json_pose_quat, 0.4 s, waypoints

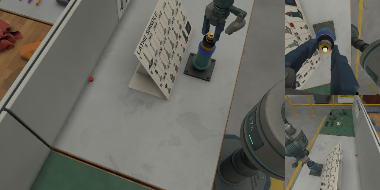R 287 -394 255, -9 10 -99, -68 72 13, 44. Base. Camera 591 341 1116, 0 -46 -89, -100 -2 1
{"arm": {"position": [0.287, -0.394, 0.255], "rotation": [0.024, 0.369, -0.927, -0.062], "gripper": 0.044}, "base": [0.000, 0.000, 0.000]}

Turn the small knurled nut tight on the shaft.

{"arm": {"position": [0.281, -0.408, 0.255], "rotation": [0.046, 0.694, -0.716, -0.049]}, "base": [0.000, -0.001, 0.000]}
